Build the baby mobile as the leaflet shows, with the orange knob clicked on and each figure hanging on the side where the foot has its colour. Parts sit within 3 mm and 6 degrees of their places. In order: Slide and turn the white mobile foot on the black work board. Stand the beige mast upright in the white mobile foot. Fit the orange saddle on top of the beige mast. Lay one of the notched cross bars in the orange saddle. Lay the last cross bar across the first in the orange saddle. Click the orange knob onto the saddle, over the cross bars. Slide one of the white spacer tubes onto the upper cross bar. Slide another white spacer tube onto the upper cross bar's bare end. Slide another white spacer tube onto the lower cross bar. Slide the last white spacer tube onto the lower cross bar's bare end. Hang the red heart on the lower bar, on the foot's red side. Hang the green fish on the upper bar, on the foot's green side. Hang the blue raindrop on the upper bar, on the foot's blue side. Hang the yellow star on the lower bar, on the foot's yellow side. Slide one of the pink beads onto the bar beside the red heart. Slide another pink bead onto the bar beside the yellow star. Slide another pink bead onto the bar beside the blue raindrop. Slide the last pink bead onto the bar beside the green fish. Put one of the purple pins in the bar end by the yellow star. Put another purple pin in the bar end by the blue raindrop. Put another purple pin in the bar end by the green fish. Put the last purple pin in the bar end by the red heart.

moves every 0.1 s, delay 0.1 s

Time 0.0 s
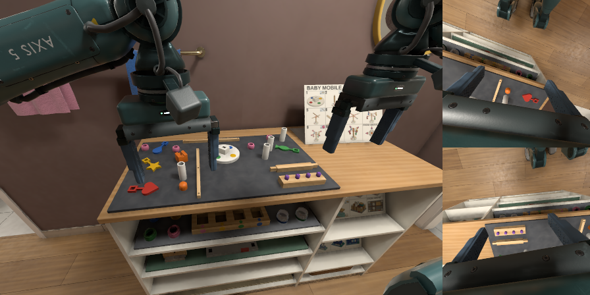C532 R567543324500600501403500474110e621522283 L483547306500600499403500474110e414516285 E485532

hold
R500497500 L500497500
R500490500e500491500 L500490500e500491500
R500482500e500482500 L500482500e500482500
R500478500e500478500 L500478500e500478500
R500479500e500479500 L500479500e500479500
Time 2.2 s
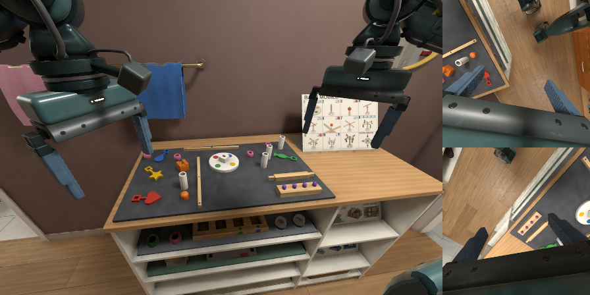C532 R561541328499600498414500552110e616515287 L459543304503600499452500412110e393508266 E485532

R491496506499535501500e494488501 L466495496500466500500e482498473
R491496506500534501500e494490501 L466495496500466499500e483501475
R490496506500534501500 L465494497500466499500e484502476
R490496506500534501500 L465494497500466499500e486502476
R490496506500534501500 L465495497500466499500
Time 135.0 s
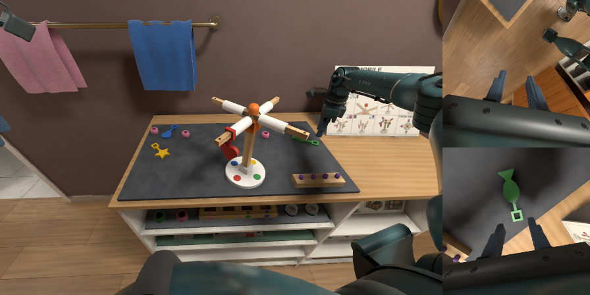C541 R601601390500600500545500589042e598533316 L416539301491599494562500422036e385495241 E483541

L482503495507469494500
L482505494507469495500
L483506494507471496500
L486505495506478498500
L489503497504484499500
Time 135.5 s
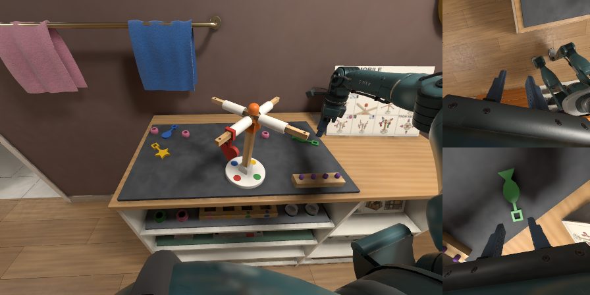C541 R601601390500600500545500589042e598533316 L406541298502600506595500468036e377502228 E483541

L495502499502492500500
L499501500
L500500500500500500500
hold
hold
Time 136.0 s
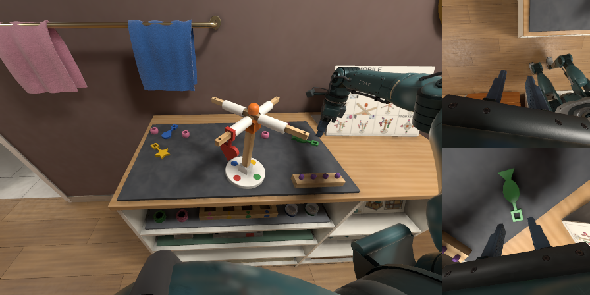C541 R601601390500600500545500589042e598533316 L404542298502600509598500478036e375504225 E483541

hold
R502510500
R503520500
R502525500
R501525499
R501522499
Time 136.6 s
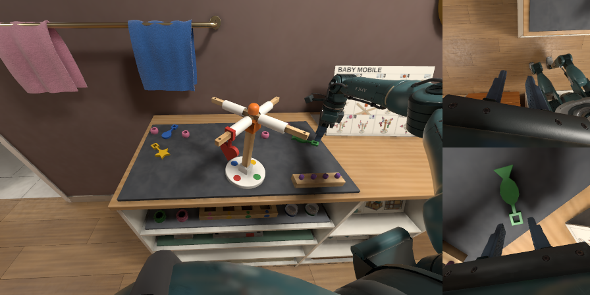C541 R601606390500600500545500589042e597536316 L404542298502600509598500478036e375505225 E483541

R500517500
R500510501
hold
hold
hold
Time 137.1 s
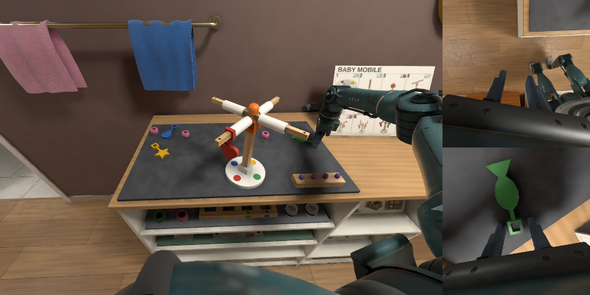C541 R602615390500600500545500589042e596540317 L404542298502600509598500478036e375505225 E483541

R500500500500501500460
R500500500500501500460
R500500500500500500460
hold
hold
hold
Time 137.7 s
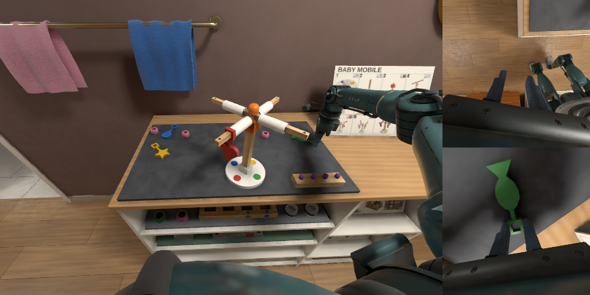C541 R602615390500600500546500589024e596540317 L404542298502600509598500478036e375505225 E483541

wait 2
R499489499
R497478497500502499500
R493475494499506498500
R487476489498510498500
R478473483498516498500 L500500500
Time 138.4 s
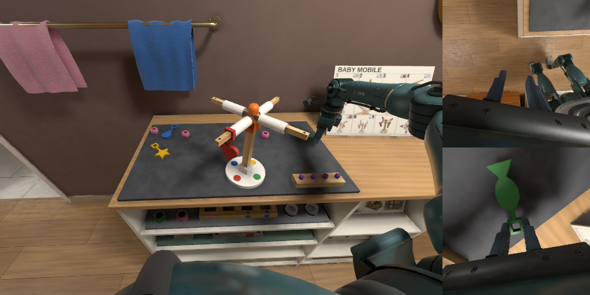C541 R600608388502600500550499587024e599536315 L404542298502600509598500478036e375505225 E483541

R472467477498521497500e516485486
R469464473496524497500e511485488
R467462471495526497500
R466459470495528497500
R467459470494528497500
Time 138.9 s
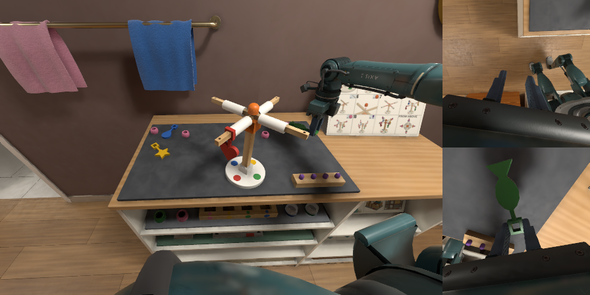C541 R585590376505600494580499561024e605526308 L404542298502600509598500478036e375504225 E483541

R467458470493529498500
R467458470493529498500
R468456470492530499500
R468456470491530500500e494481498
R468456472490530501500
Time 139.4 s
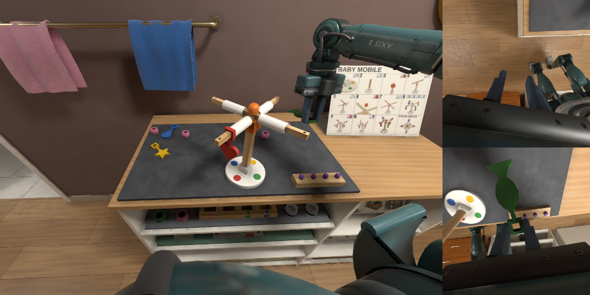C541 R567567359502598481600500509024e605518306 L404542298502600509598500478036e376504225 E483541

R467455473488530501500
R466455476486531504500
R465457481485530506500
R464461487484528509500
R460465493483526512500
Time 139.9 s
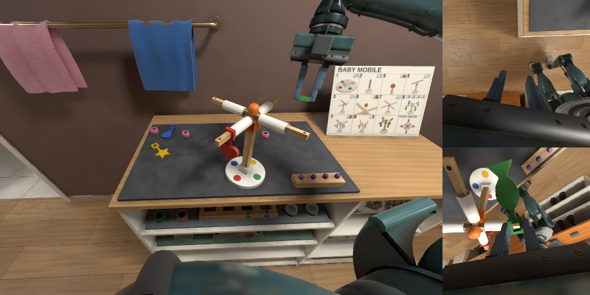C541 R549543346481591464588500453024e601509306 L404542298502600509598500478036e375505225 E483541

R456468499481524515500e490496506
R453473505481521518500e490499508
R450477511482519521500
R447480516483517524500
R445483520484515525500
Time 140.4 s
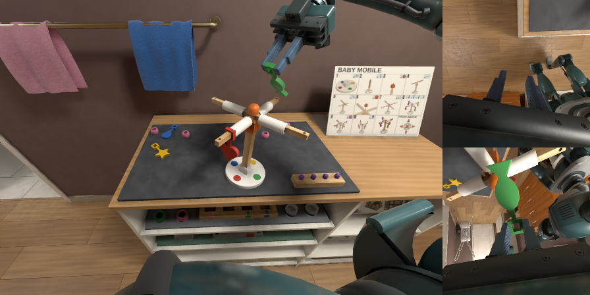C541 R524526346439564453560500420024e596509310 L404542298502600509598500478036e375505225 E483541

R442485523484514526500
R444488524487513526500
R447490523489512525500
R458493519491510520500
R471496514494507514500e488512509
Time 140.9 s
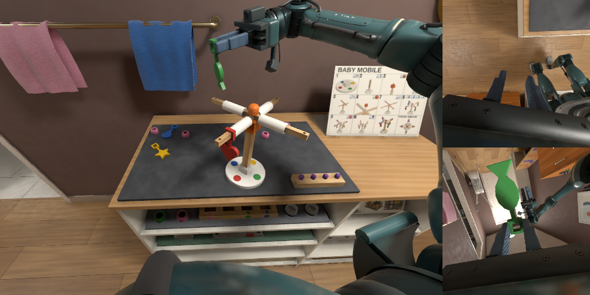C541 R493518358409514461539500408024e587519319 L404542298502600509598500478036e375505225 E483541

R485498508498503508500
R495500503500501503500
hold
hold
hold
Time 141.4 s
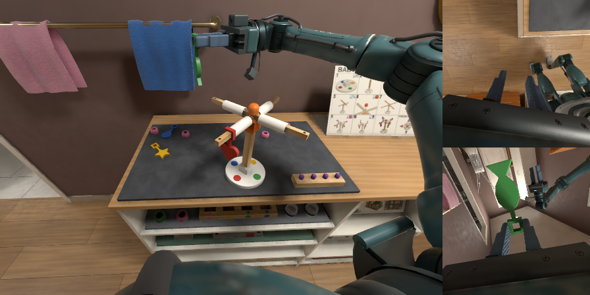C541 R485517362406500466534500406024e584522322 L404542298502600509598500478036e375505225 E483541

hold
hold
R499500499
hold
R500500500
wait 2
B500501498
B501503492
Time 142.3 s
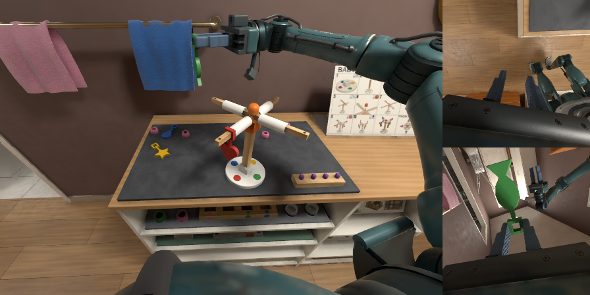C541 R485517361406500466534500406024e584522322 L404542298502600509598500478036e375504225 E483541

B501507482
B502511472
B502515464
B503519456
B504522449
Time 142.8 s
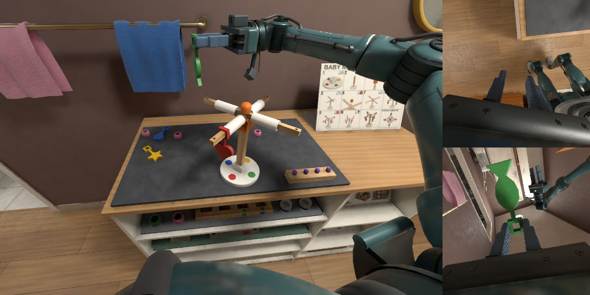C541 R485517361406500466534500406024e584522320 L404542298502600509598500478036e374505227 E483541

B504525442
B505527436
B505529431
B506531426
B506532423
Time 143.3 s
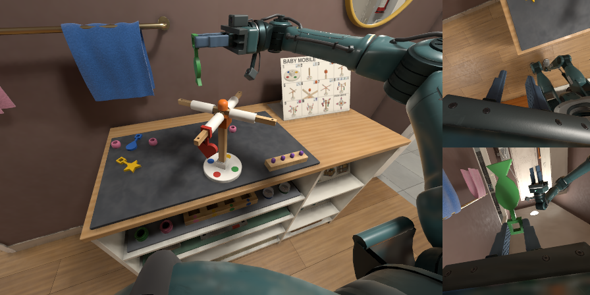C541 R485517361406500466534500406024e584522322 L404542298502600509598500478036e375504225 E483541

B506532422
B506533421
B507533420
B507532422
B506532424
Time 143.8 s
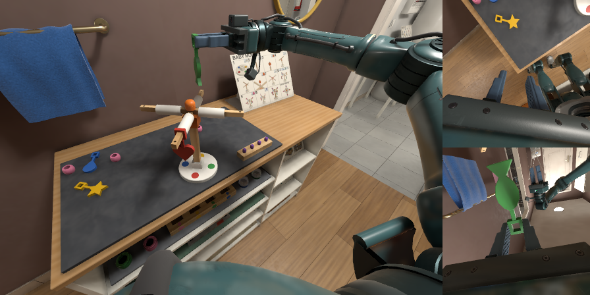C541 R485517361406500466534500406024e584522322 L404542298502600508598500478036e375504225 E483541

B505530429
B505528432
B505526437
B504524444
B503520453
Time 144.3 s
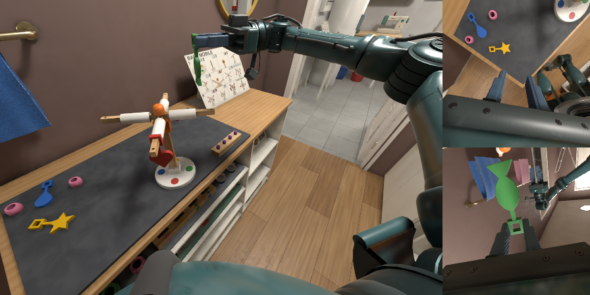C541 R485517361406500466534500406024e584522321 L404542298502600508598500478036e375504225 E483541

B503517459
B502513468
B501509477
B501506486
hold
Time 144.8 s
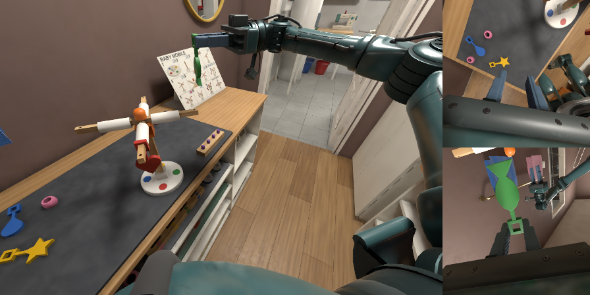C541 R485517361406500466534500406024e584522321 L404542298502600508598500478036e376504225 E483541

hold
hold
hold
hold
R500502500
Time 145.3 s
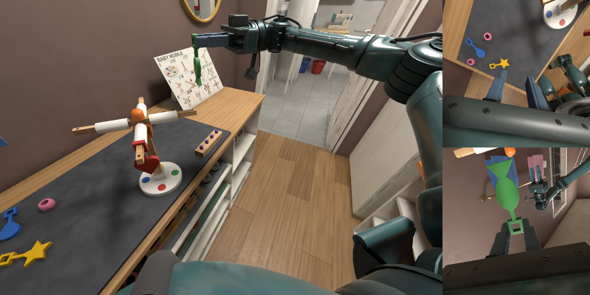C541 R485517361406500466534500406024e584522322 L404542298502600509598500478036e375504225 E483541

R504512498500500499500
R508524497501500498500
R510539498
R507550498
R501553499
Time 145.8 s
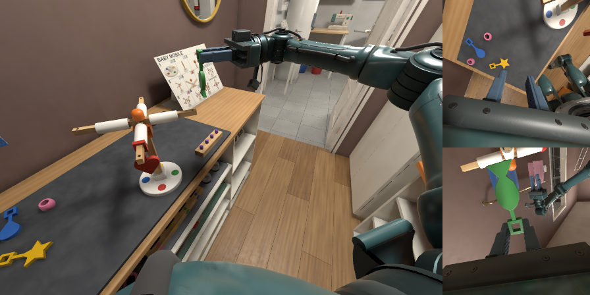C541 R488527360406502466534500406024e587526321 L404542298502600509598500478036e375505225 E483541

R495551500499500501500
R492541501e492516505
R492529500500501501500
R496514500
R499504500
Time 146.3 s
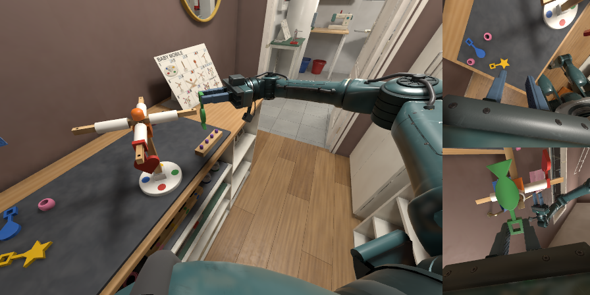C541 R486550360406501466534500406024e586536323 L404542298502600509598500478036e376504225 E483541

R500500500
hold
R500501499
R500507493
R500512487501501499500
R497511488
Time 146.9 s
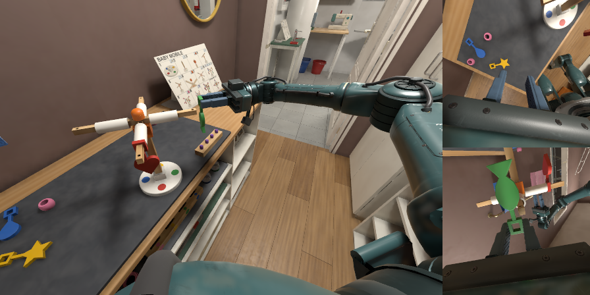C541 R486553359406500467533500406024e586537323 L404542298502600509598500478036e376504225 E483541

R493506492501500499500
R491503495
R491500496
hold
R498500499
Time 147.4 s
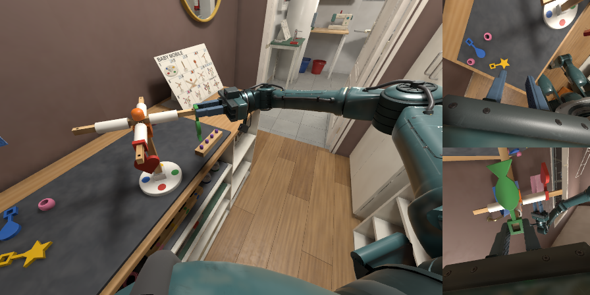C541 R482557355405502467533501405024e587538322 L404542298502600509598500478036e376504225 E483541

hold
R500500500
R499500500
R493500498
R486500495
R481500493
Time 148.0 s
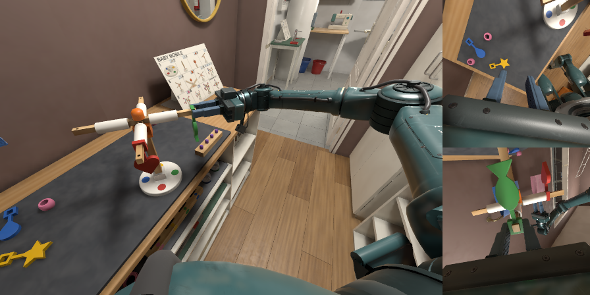C541 R480557354406502467533501406024e586538323 L404542298502600509598500478036e375504225 E483541

R481500493
R485500495
R489500497
R494500498
hold
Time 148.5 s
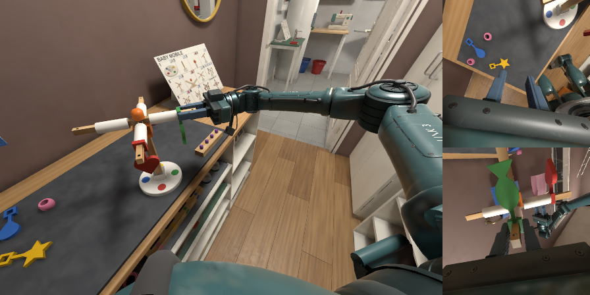C541 R471557351406502467533501406024e582539325 L404542298502600509598500478036e376504225 E483541

hold
R500500500500500500514
R500500500500500500512
hold
hold
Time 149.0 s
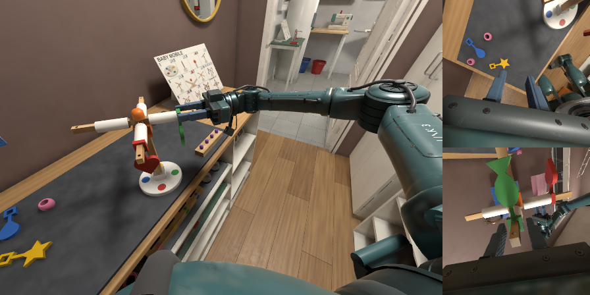C541 R471557351406502467533501405038e582539325 L404542298502600509598500478036e376504225 E483541

hold
hold
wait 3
E509499
E532494
E565488
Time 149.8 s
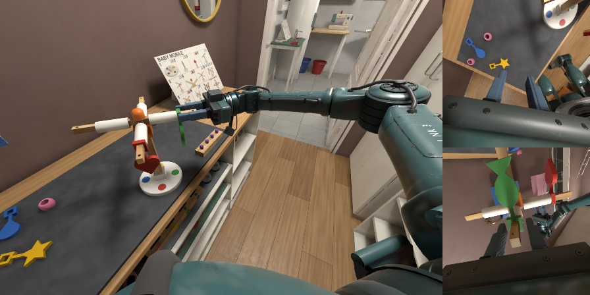C541 R471557351405502468533501405036e582539325 L404542298502600509598500478036e376504225 E483541

E594482
E609479
E606479
E583484
hold
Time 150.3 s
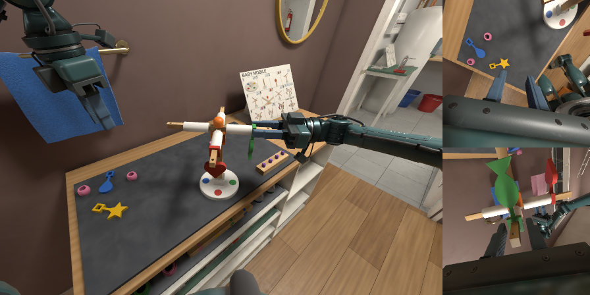C536 R530559350401502514486501401036e616541276 L445543333506600507577500436036e387506282 E510536

hold
hold
hold
hold
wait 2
R511500497 L496506504500507500500
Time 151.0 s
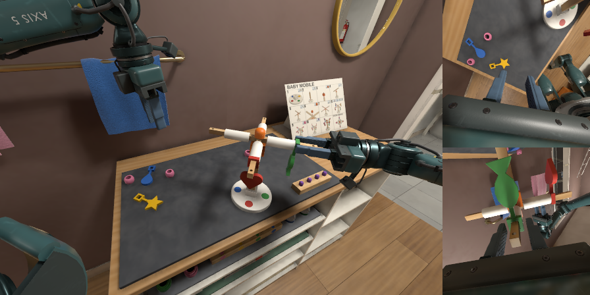C534 R549559343405502530470501405036e622541256 L464544341507600506565500424036e397507300 E519534

R523500493 L492514509500515501500
R529500491 L488521515499522501500
R529499490499499499500 L485526518499527501508
R525500488498496496500e504490492 L482530520499530501500
R519501486498492492500 L482530521500532501500
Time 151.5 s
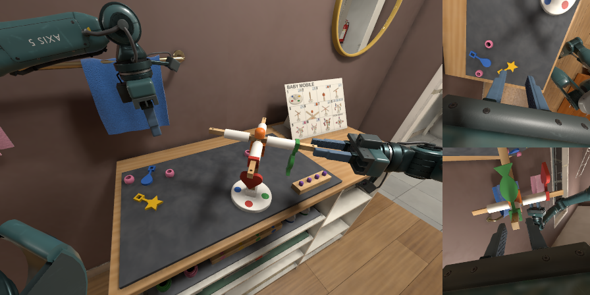C534 R561559339405503530470501405036e625541251 L459553347507600503538500407039e395513302 E519534

R516501482498487486500 L481531521500533501500
R516502478497483482500 L481531521500533502500e500509504
R517502475498480479500 L481529521501532502500
R520501472500478477500 L482529521501533501500
R520500471502477476500 L482530521500533501500
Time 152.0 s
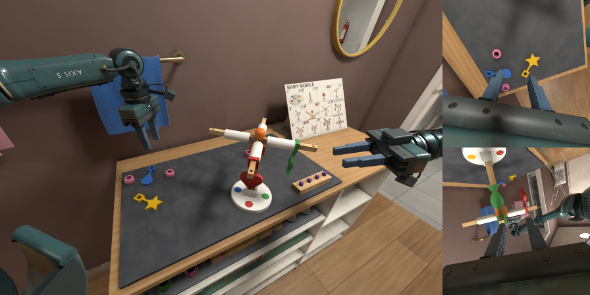C534 R571560328405530505495501400036e624531252 L449570359505600499477500403044e395520304 E519534

R520500471503477476500 L481530521500532502500
R520498472505477477500 L482530522501532501500
R520497472507476478500e494476497 L482530522501533501500
R519495473509475480500e495476493 L482529521502533501500
R518494474510475481500 L482530521502533501500
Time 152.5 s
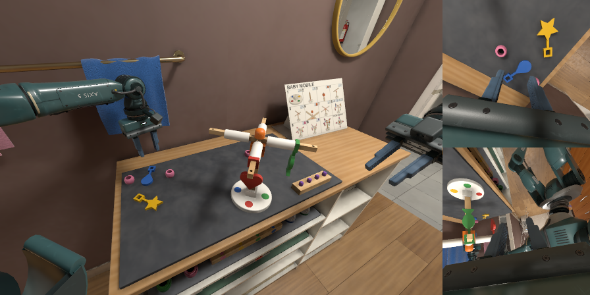C534 R583559313432568473538501407036e620519253 L439587371502600497425500434044e397526309 E519534

R517493476512474482500 L482529521501532501500
R516491478513474484500 L483526520501529501500
R515490481514474487500 L487521515501523500500e507507507
R513489484514473489500 L491515510501517500500e505503504
R512489486514473491500 L496507506501509500500
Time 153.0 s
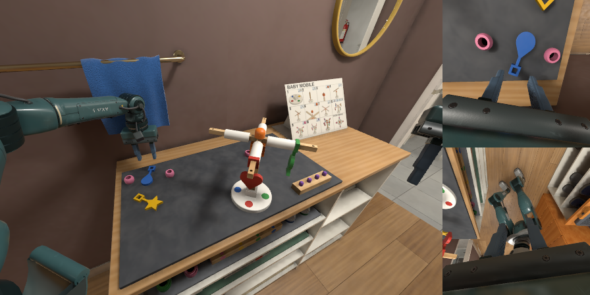C534 R592555300473591469577501437036e621510243 L430602382500600499401500484044e401532314 E519534

R510489489515473492500
R509488491516472494500
R508488494516472496500
R507489496515473498500e507504476
R505490498513475500500
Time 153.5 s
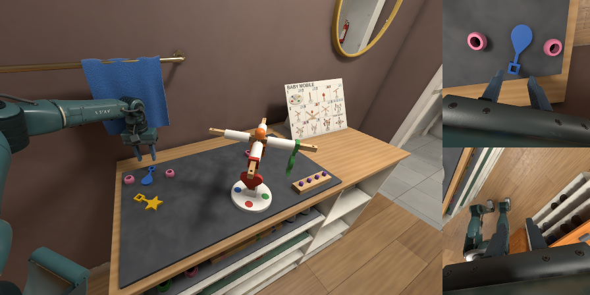C534 R598548294498600491599500485036e625509231 L429603383500600500400500492044e402532315 E519534

R503492499510480501500
R502495500508485501500
R501498500504492501500
hold
R500500500500500500500
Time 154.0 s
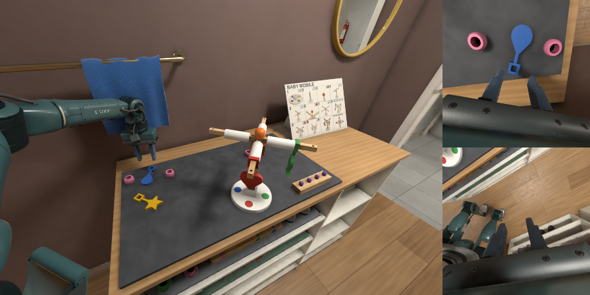C534 R599545294498600508598500519036e628512223 L429603383500600500400500492044e402532315 E519534

hold
hold
hold
L499500500
hold
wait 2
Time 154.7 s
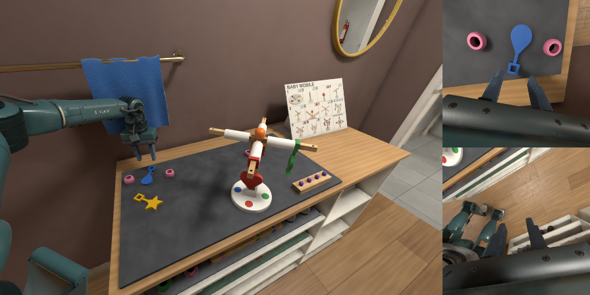C534 R599544294498600508598500519036e628512223 L428603383500600500400500492044e402532314 E519534

L502510501
L503519502501501500500
L503523503
L503523502
L502521501
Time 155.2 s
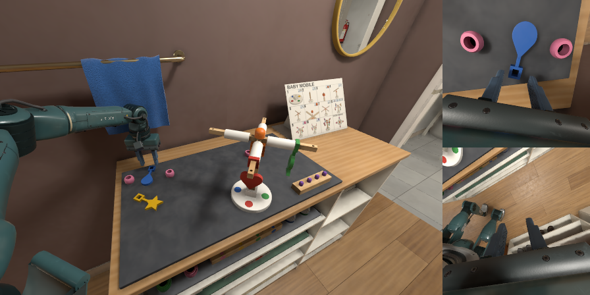C534 R599544294498600508598500519036e628512223 L429611384500600500400500492044e403535316 E519534

L500516500
L500509500
hold
hold
hold
L500500500500500499460
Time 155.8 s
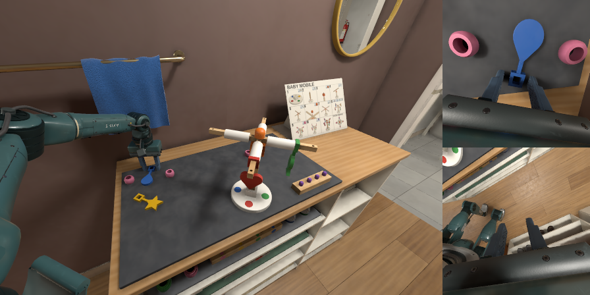C534 R599545294498600508598500519036e628512223 L430617384500600501400500492044e405538317 E519534

L500500500500500499460
L499500500500500500460
hold
hold
hold
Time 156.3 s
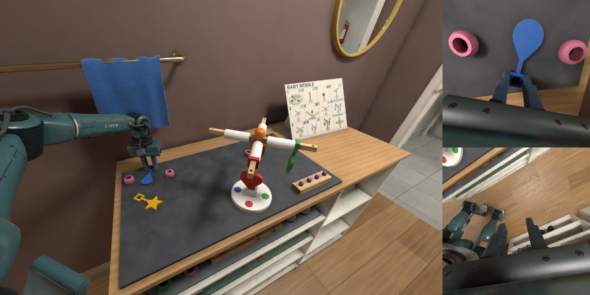C534 R599545294498600508598500519036e628512223 L430617384501600501400501492024e405538317 E519534

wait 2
L501489500500499500500
L502480499501497500500
L504481497501491500500
L506488495501484500500
L508491493502477501500
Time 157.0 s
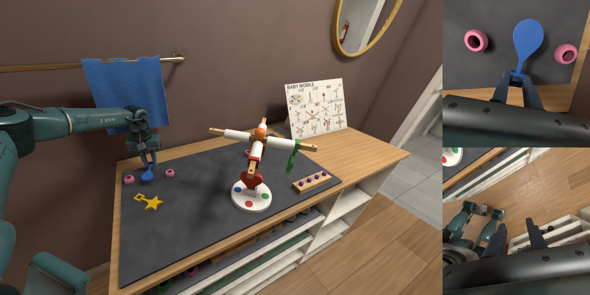C534 R599544294498600508598500519036e628512223 L431610383501600502402501482024e403535316 E519534

L510491491503471501500
L511491489503468501500
L511491488502466501500
L511489489502465501500
L511489489502465502500
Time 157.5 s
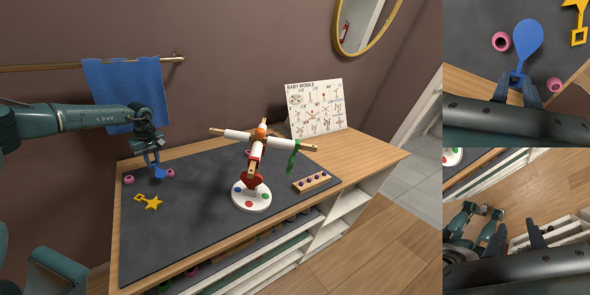C534 R599545294498600508598500519036e628512223 L436605378496600505427501431024e400532313 E519534

L511488487501465502500
L510488487501465502500
L510487487501465503500
L510487486501466503500
L511485486500466502500
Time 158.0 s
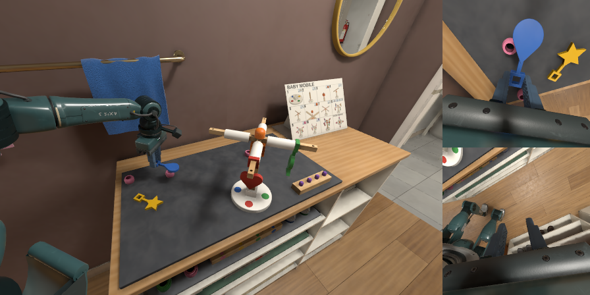C534 R599544294498600508598500519036e628512223 L442598371488599502485501401024e401529313 E519534

L510485486500465502500e506489502
L509485485500465503500
L509484485499466503500
L510483485498466502500
L510482485498465502500
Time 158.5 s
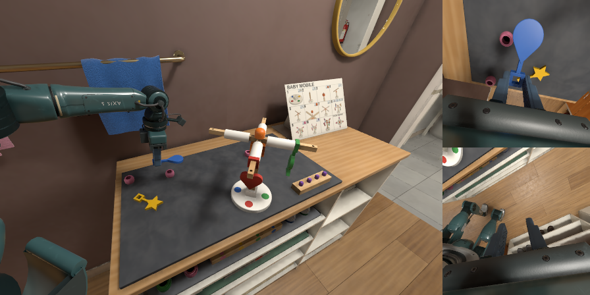C534 R599545294498600508598500519036e628512223 L447590362485599492549501413024e403524313 E519534

L510482484498466502500
L510481484498466502500e502490498
L510479484497466502500e501489497
L510479484496466502500e500491497
L510478485495466501500
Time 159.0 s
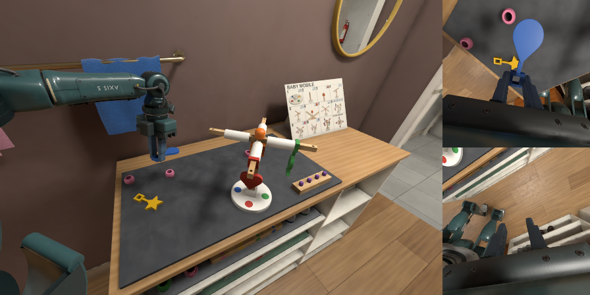C534 R599545294498600508598500519036e628513223 L453579353490597479592501461024e404520313 E519534

L510477486495466501500
L510477487494466500500
L512475487492466499500
L513475489491467498500e496494494
L514475491490467496500e495494493
